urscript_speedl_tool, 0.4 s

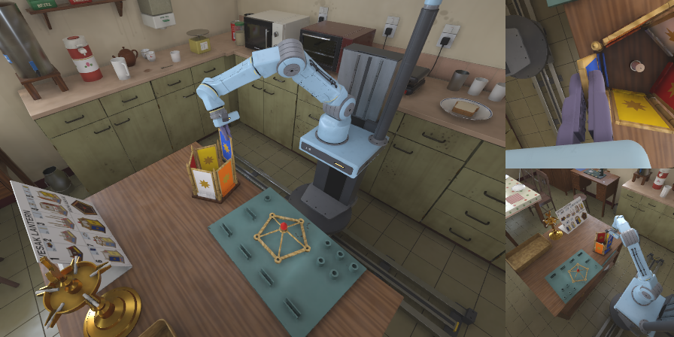R -124 588 816, 30 87 -40, -79 0 -61, 4. Base. Camera 843, -2 69 73, 100 3 0

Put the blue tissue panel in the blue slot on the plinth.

speedl(in_tool([-0.056, 0.001, 0.096, 0.00, 0.00, 0.00]), a=5)
rq_move(251)
set_base([0.000, 0.000, 0.000])
